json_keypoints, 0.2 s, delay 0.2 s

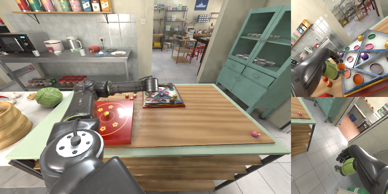R 289 -445 229, 0 0 -100, 97 -25 0, 15, tips 15 32 125, 21 62 125, 4 62 125, -12 62 122, -27 64 109. L 500 444 93, 21 26 -94, -63 -70 -34, 23, tips 15 -28 125, 24 -65 126, 7 -66 125, -10 -41 62, -21 -40 56. Base. Head 46 37. Camera 81 62 479, 56 57 -60, 71 -70 0
{"right": {"points": [289.3, -445.7, 349.2, 271.9, -441.0, 229.3, 305.8, -449.9, 229.1], "thumb": [15.0, 31.8, 124.6], "index": [21.0, 61.6, 125.1], "middle": [4.0, 62.0, 125.1], "ring": [-12.5, 62.2, 121.9], "little": [-27.3, 64.4, 109.5]}, "left": {"points": [474.6, 412.2, 206.2, 486.5, 428.5, 85.9, 513.7, 458.7, 100.4], "thumb": [15.5, -27.7, 124.8], "index": [24.2, -65.4, 125.8], "middle": [6.5, -66.2, 125.1], "ring": [-10.2, -41.1, 61.6], "little": [-21.3, -40.2, 55.7]}, "base": [0.0, 0.0, 0.000], "head": [0.795, 0.649]}

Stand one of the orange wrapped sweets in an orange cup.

{"right": {"points": [289.5, -445.9, 349.1, 272.2, -441.3, 229.2, 305.7, -450.1, 229.0], "index": [21.0, 62.3, 125.3], "middle": [4.1, 61.2, 125.6], "little": [-27.3, 64.3, 109.5]}, "left": {"points": [474.2, 412.5, 206.0, 487.1, 430.0, 86.3, 512.3, 457.9, 99.7], "thumb": [15.5, -30.1, 123.8], "index": [23.8, -63.6, 125.3], "middle": [6.5, -65.0, 124.3], "ring": [-10.2, -40.1, 63.7], "little": [-21.3, -39.2, 57.2]}, "base": [0.1, -0.1, 0.000]}
